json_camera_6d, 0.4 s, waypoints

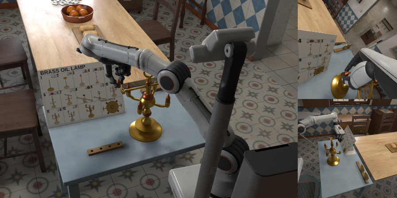R -149 -82 1666, 10 84 53, 64 -47 61, 6, tips 22 47 176, 22 84 178, 9 64 89, -15 61 80, -31 60 73. Camera 1975, 5 -79 -62
{"arm": {"position": [-0.149, -0.082, 1.666], "rotation": [-0.765, -0.276, 0.582, 0.636, -0.470, 0.613], "gripper": 0.006, "thumb": [0.022, 0.047, 0.176], "index": [0.022, 0.084, 0.178], "middle": [0.009, 0.064, 0.089], "ring": [-0.015, 0.061, 0.080], "little": [-0.031, 0.060, 0.073]}}

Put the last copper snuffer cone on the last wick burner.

{"arm": {"position": [-0.042, -0.132, 1.678], "rotation": [-0.739, -0.293, 0.607, 0.666, -0.457, 0.590], "gripper": 0.000, "thumb": [0.022, 0.055, 0.173], "index": [0.023, 0.076, 0.175], "middle": [0.009, 0.063, 0.089], "ring": [-0.015, 0.060, 0.080], "little": [-0.030, 0.059, 0.073]}}
